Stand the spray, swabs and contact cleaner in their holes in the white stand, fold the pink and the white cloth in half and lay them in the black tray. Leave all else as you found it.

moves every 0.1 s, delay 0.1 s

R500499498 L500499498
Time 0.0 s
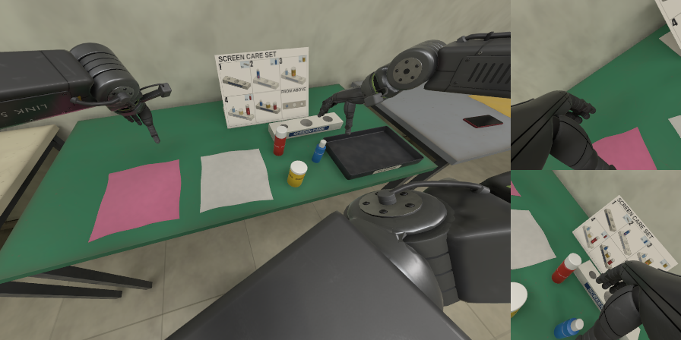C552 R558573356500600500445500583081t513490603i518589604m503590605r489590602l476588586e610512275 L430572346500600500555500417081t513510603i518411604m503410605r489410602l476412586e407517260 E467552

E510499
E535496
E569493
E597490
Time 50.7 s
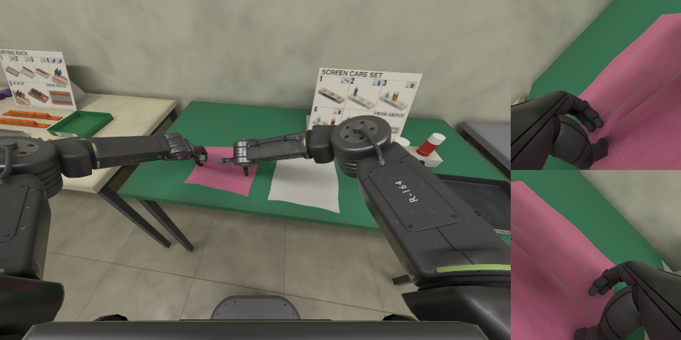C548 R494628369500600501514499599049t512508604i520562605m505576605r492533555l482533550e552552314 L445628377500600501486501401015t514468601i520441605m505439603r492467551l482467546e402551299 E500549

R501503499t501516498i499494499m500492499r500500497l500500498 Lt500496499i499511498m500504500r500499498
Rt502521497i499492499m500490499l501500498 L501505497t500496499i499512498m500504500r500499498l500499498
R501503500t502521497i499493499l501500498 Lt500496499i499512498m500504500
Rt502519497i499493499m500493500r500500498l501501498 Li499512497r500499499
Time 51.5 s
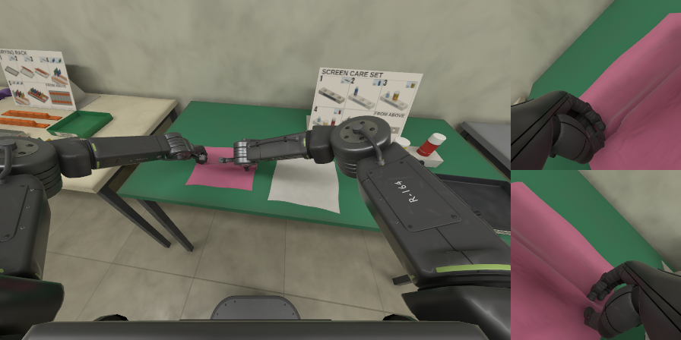C548 R494628370500600501514499599012t514533601i519550603m505565604r492533551l482534546e552552314 L445628377500600501487501401000t514460599i520448605m505448603r492465547l482465543e402551298 E500549

Rt500504499i499495499m500492499r500500498l500500498 Lt500497500i498511498m500502500
Rt500504499i500495499m500491499r500501498
Rt500505499i500495499l500501498 Lt500497499i499511497m500503499
Rt500506498i500494499m500493499 Lt500497499i498512496m500503499
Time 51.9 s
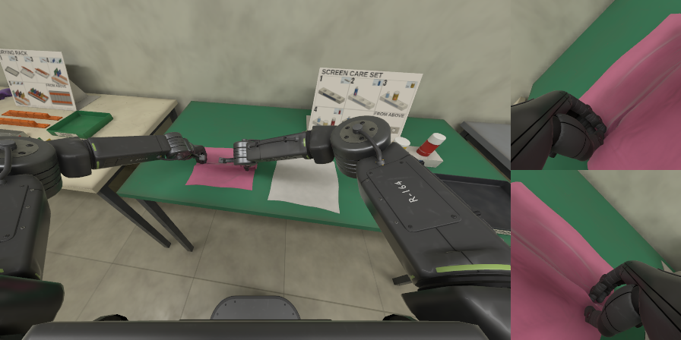C548 R494628369500600501514499599008t514534601i519547604m505561604r492534548l482534544e552552314 L445628377500600501486501401000t514458599i520450606m505450603r492464547l482465543e402551298 E500549

Rt500507498m500492499r499501499 Lt500497499
Ri499493498 Lt500497499
Rt501507498m500497500 Lm500502500
Rt501508498i498491498m500497500r500501500 Lt500497499
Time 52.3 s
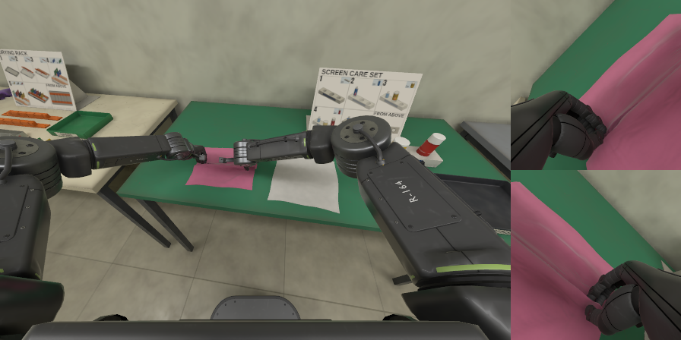C548 R494628370500600501514499599002t514536601i520547604m505554603r491535547l482535543e552552314 L445628377500600501486501401000t514457600i519451606m505452602r492464547l482465543e402551298 E500549

Rt501508497 L499505496t500496499
R499502498t501509497i498490497m499497499 L499504496i499512496
R499501498t501510496i498489496m499497499 L499503497m500502499
L500502497i498512496
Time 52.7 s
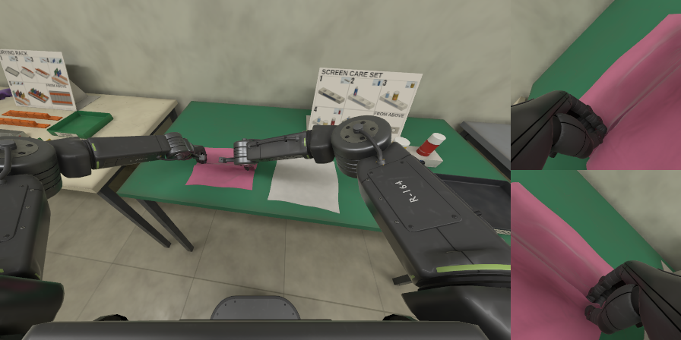C548 R494628370500600501514499599001t513536602i520546605m505551603r492536547l482535543e552552314 L445628377500600501486501401000t514457600i520452605m505452603r492464547l482465543e402551298 E500549

Lt501495498m500503499
R500500498500499500500t501510496m500498499
R500498498 L500500497i498511496
R500495498 L500497497
R499492498t502510496 L501493497t501494497
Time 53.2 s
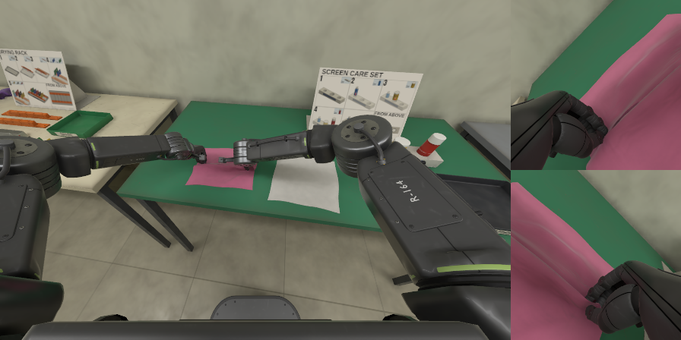C548 R494628369500600501513499599000t513536602i521546605m505550603r492536547l482535543e552551314 L445628376500600500486500401000t514457601i521455605m505453603r492464547l482465543e402550298 E500549

R500489499 L502489498m499503499
R500487499 L502486499
R501485499 L501485499t499510504i499499501m500496503r500500502l501501502
R501487499 L501488499t499506504i499503500m501501502r500502509l501502507
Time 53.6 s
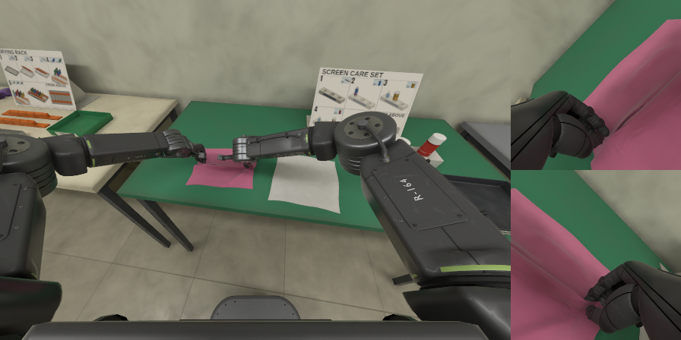C548 R493624369500600501513499599000t512537602i521545605m505550603r492536547l482535543e553550314 L446624376500600500486500401000t513458601i521457605m504453603r492464547l482465543e402549297 E500549

Li499504499
Li499502500m500505500l500501505
L501498499i499501500m500505500
Lt501494498i498503499m500502499
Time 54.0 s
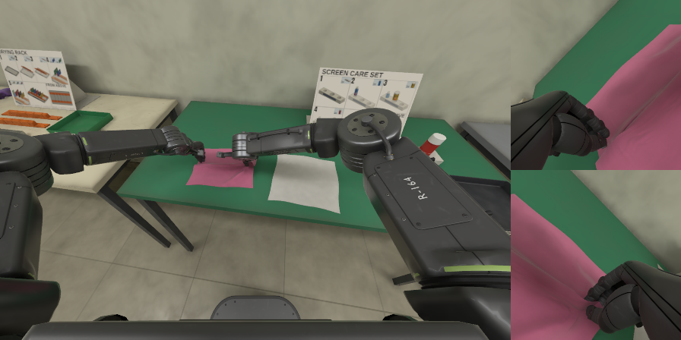C548 R494622369500600501513499599000t512537602i521545605m505550603r492536547l482535543e554548314 L446622376500600500486500401000t512464605i521457606m505455605r492466555l482467550e401547297 E500549

L501499499t502488496i498506498m500504498r500500498l500500498
Lt501495498i499502499m500501499l501500498
Lt501496499r500500497l501500498
Lt501497499i500502499l500499498
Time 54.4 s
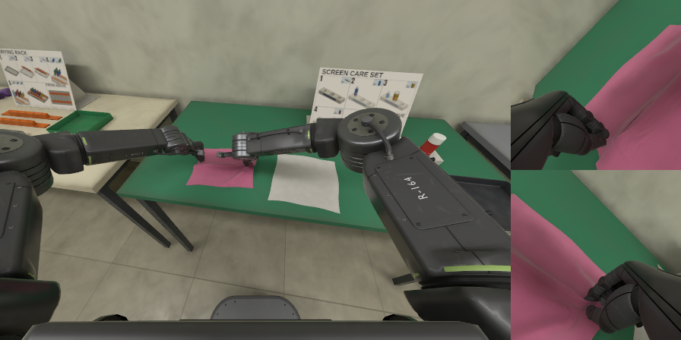C548 R494622369500600501513499599000t512537602i521545605m505550603r492536547l482535543e554548314 L446622376500600500486500401000t512463604i520459605m506455605r492466554l482467548e401547297 E500549

Ll500499499
R501496499 L501496499
R501487499 L501487498
R501476499 L501476499
R501464498 L501464498
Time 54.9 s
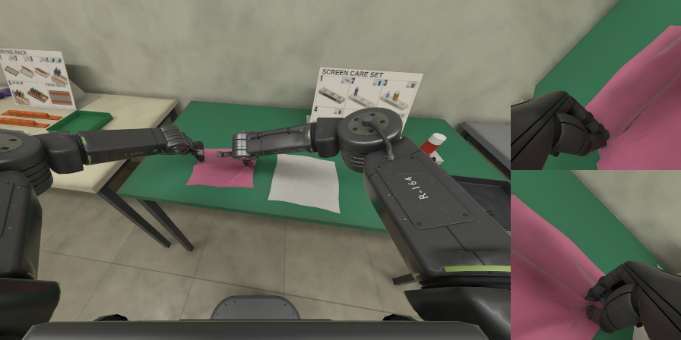C548 R494620369500600501513499599000t512537602i521545605m505550603r492536547l482535543e554547314 L446621376500600500486500401000t511464605i520460605m506455605r492466552l482466547e401547297 E500549

R501456498 L501455499
R501450498e506473497 L501450498l500500501
R502449499e504471496 L501448499t501496499i500499500
R503448500 L503448499
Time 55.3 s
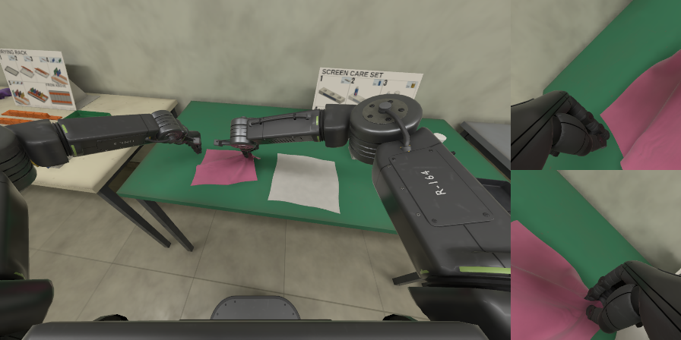C548 R494607369500600501513499599000t512537602i521545605m505550603r492536547l482535543e556540313 L446608376500600500486500401000t511464605i520460605m506455605r492466552l482466547e399541295 E500549

R509450501 L509450499
R521456503499499500500 L521457499500498500500
R537466506500497500500 L536466500501497500500t501497498r500500501e520481512
R551477508500495500500 L551476501501496500500e530483519
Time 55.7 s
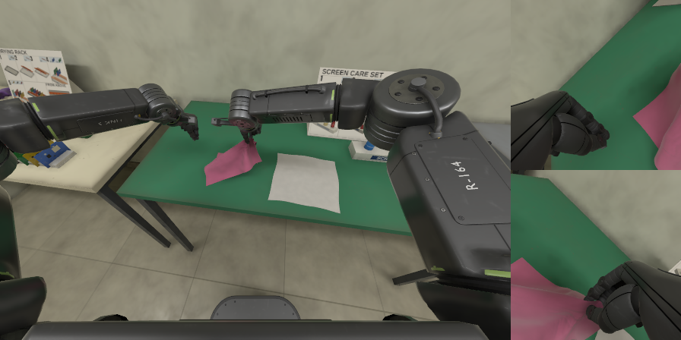C548 R496591370500600501513499599000t512537602i521545605m505550603r492536547l482535543e560531312 L448591376500600500487500401000t511464605i520460605m506455605r492466552l482466548e399534293 E500549

R561484510501494500500 L561484501501495500500t501496498e538485523
R567488511501494500500 L566488501501494500500t501495499i501500500r500500499l500500499
R567489512501494500500e551499482 L566489501502494500500i501500500r500499498
R564490511501495500500e546502482 L563490501502494499500i500499500
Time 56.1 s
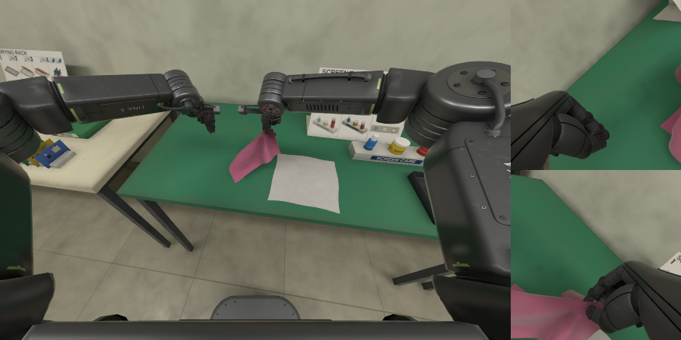C548 R514584373500600501507499600000t512537602i521545605m505550603r492536547l482535543e576528308 L466585376500600501492501400000t511464604i520460605m506456605r492466553l482466548e410529300 E500549

R556491509501495499500e538502483 L556491500502495499500l500500499
R543493506e528502486 L543493500501496500500t501496499
R529495504501497499500 L529495499501497500500r500500501
R515497502 L515497499l500500501
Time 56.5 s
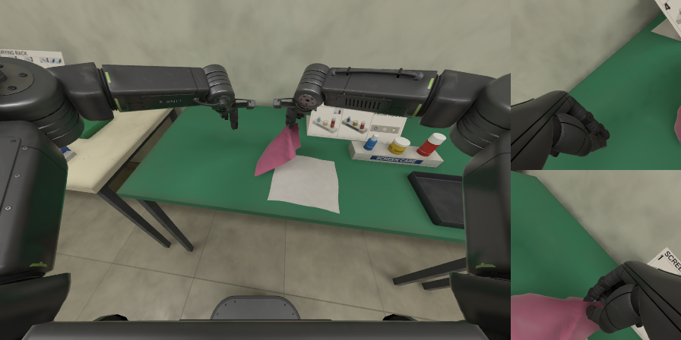C548 R533582377500600502501498600000t512537602i521545605m505550603r492536547l482535543e590529302 L485582377500600503499503400000t511464604i520460605m506455605r492465551l482466547e424526306 E500549

hold
hold
hold
hold
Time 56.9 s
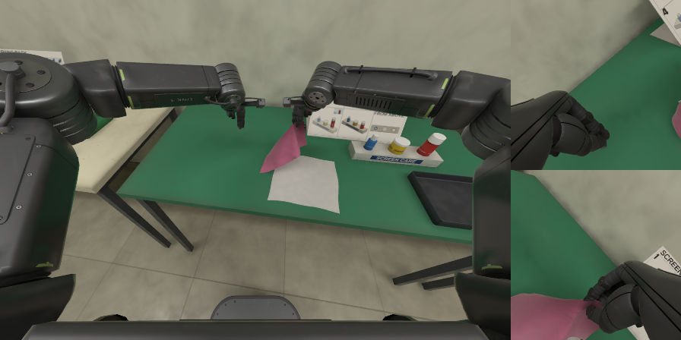C548 R537581377500600503500497600000t512537602i521545605m505550603r492536547l482535543e592529300 L489581377500600503500503400000t511464605i520460605m506455605r492465552l482466547e428526307 E500549

hold
L499500499
R498500499
hold
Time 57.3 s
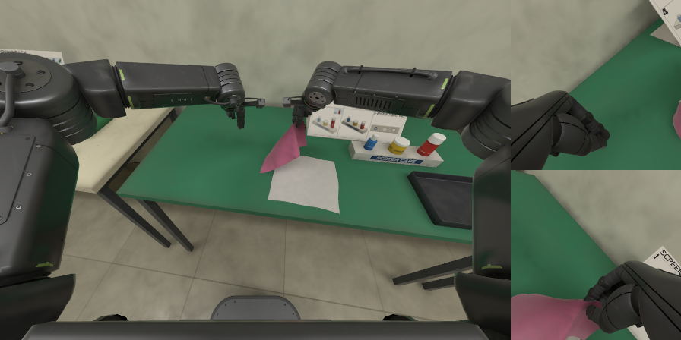C548 R537581377501600503500497600000t512537602i521545605m505550603r492536547l482535543e592529300 L489581377500600503500503400000t511464605i520460605m506455605r492465552l482466548e428526307 E500549

hold
R500499498
hold
hold
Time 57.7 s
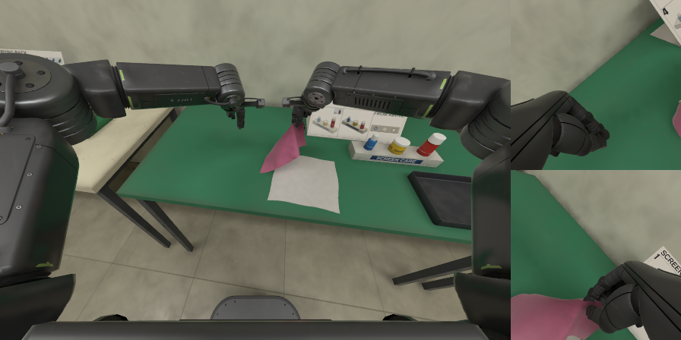C548 R537581377501600503500497600000t512537602i521545605m505550603r492536547l482535543e592529301 L489582377500600503500503400000t511464605i520460605m506455605r492465552l482466548e428526307 E500549

hold
hold
hold
hold
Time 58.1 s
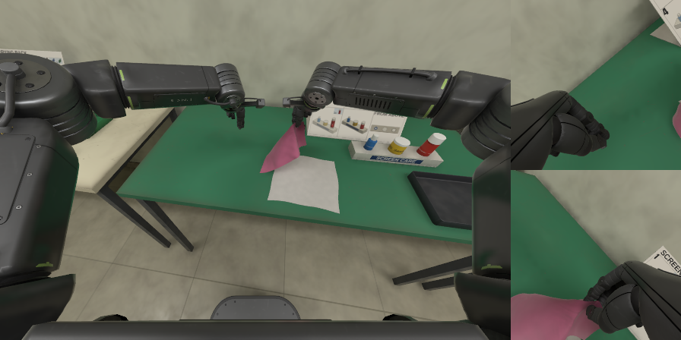C548 R537581377501600503500497600000t512537602i521545605m505550603r492536547l482535543e592529300 L489582377500600503500503400000t511464605i520460605m506455605r492465552l482466548e428526307 E500549

B500497499
B499491499
B498482498
R502499499500500501500 B498474496
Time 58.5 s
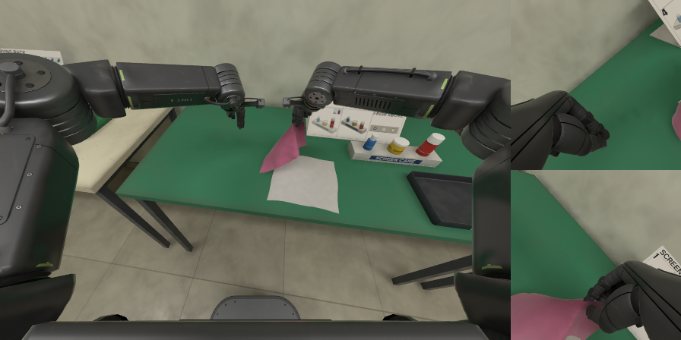C548 R537581377501600503500497600000t512537602i521545605m505550603r492536547l482535543e593529300 L489582377500600503500503400000t511464605i520460605m506455605r492465552l482466548e429526307 E500549

B498467494
R503500499 B497461494
B496454493
B495448492
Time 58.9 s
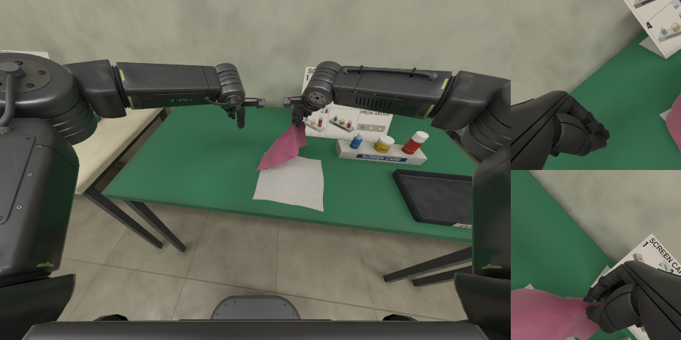C548 R537581377500600503500497600000t512537602i521545605m505550603r492536547l482535543e593529300 L489582377500600503500503400000t511464605i520460605m506455605r492465552l482466548e428526307 E500549

B495443491
B495439491
B495435490
B494432489
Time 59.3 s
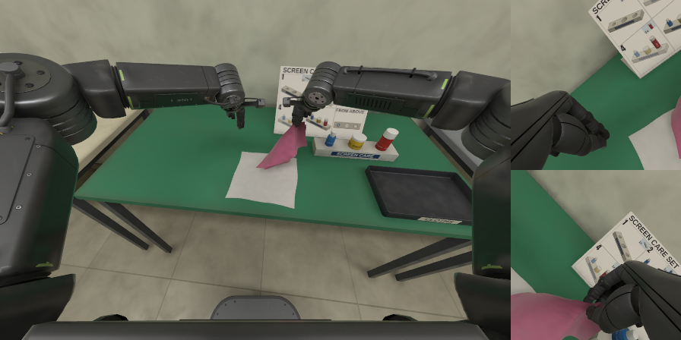C548 R537581377500600503500497600000t512537602i521545605m505550603r492536547l482535543e593529301 L489581377500600503500503400000t511464605i520459605m506455605r492465552l482466548e428526307 E500549

Lt501497499 B494429489
B494428489
B494427489
B493428488
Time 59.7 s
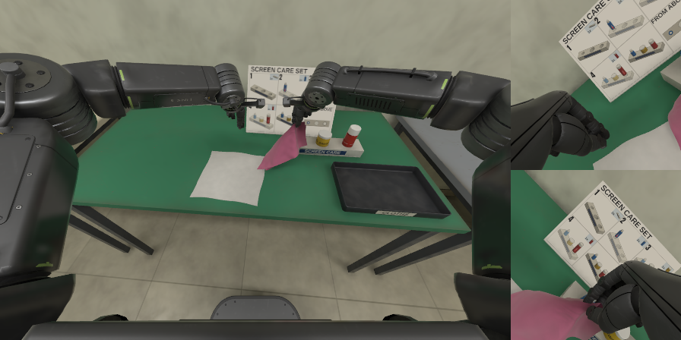C548 R537581377500600503500497600000t512537602i521545605m505550603r492536547l482535543e592529300 L489581377500600503500503400000t511464605i520459605m506455605r492465552l482466548e428526307 E500549

Lt501496499 B493429489
B494431489
B495433490
B495437490
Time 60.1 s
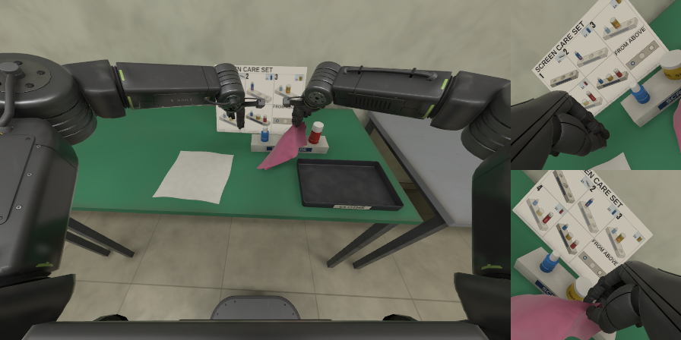C548 R537581377500600503500497600000t512537602i521545605m505550603r492536547l482535543e592529301 L488581377500600503500503400000t511464605i520459605m506455605r492465552l482466548e427526307 E500549

B495441491
B495446492
B496452493
B496458493
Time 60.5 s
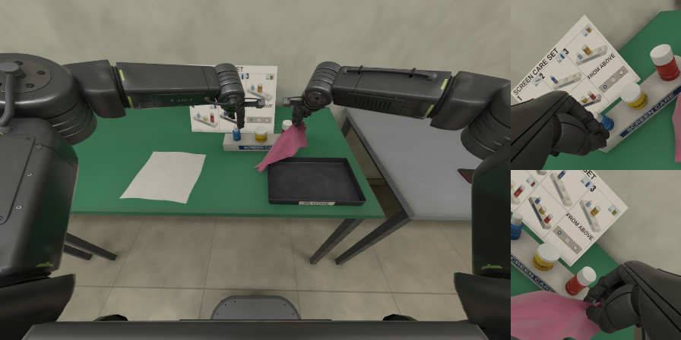C548 R537581377500600503500497600000t512537602i521545605m505550603r492536547l482535543e592529300 L488582377500600503500503400000t511464605i520459605m506455605r492465552l482466548e427526307 E500549

B497465494
B498472496
B499479497
B499487498
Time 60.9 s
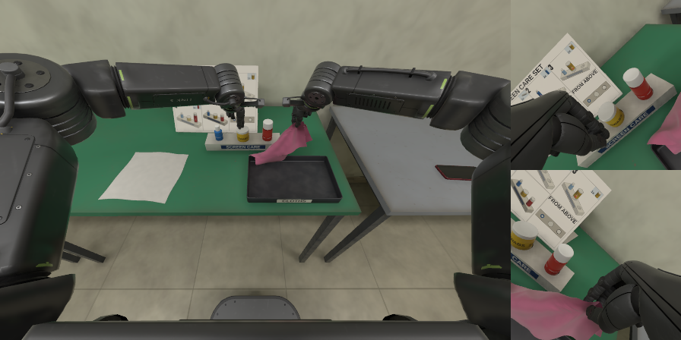C548 R536581377500600503500497600000t512537602i521545605m505550603r492536547l482535543e591529301 L488581377500600503500503400000t511464605i520459605m506455605r492465552l482466548e427526307 E500549

hold
hold
hold
Lt502496499i500501500
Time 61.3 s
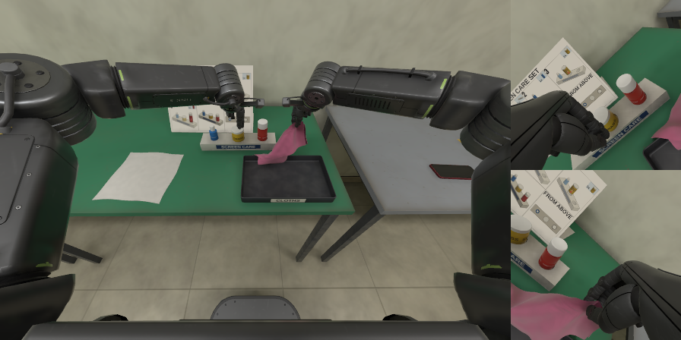C548 R536581377500600503500497600000t512537602i521545605m505550603r492536547l482535543e592529301 L488582377500600503500503400000t511464605i520459605m506455605r492465552l482466548e427526307 E500549

hold
hold
Li499502499
hold
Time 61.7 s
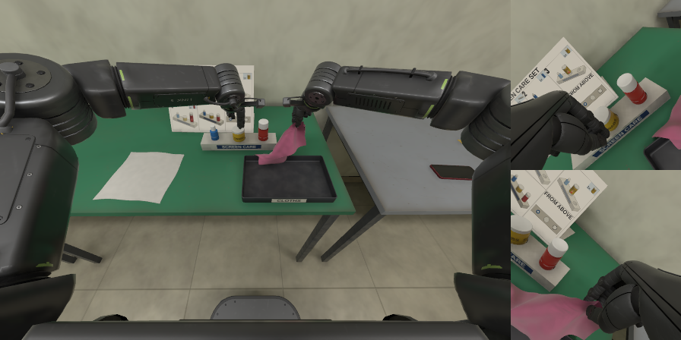C548 R537581377500600503500497600000t512537602i521545605m505550603r492536547l482535543e592529300 L488582377500600503500503400000t512463605i521458606m506455605r492465552l482466548e428526307 E500549

Lt501496499
hold
R500499499
Ll501500499
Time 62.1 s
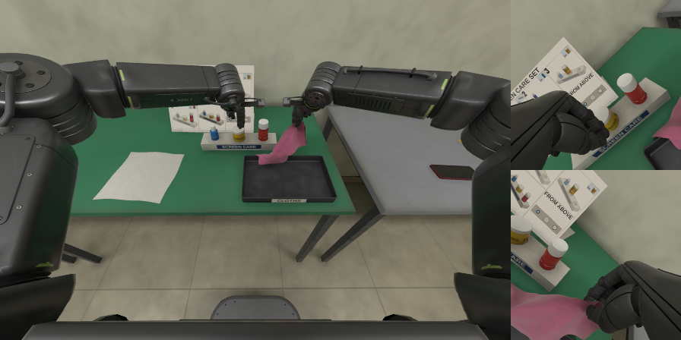C548 R537581377500600503500497600000t512537602i521545605m505550603r492536547l482535543e592529300 L489582377500600503500503400000t512463605i520458605m506455605r492465552l482466548e428526307 E500549

Lr500500499
hold
hold
hold
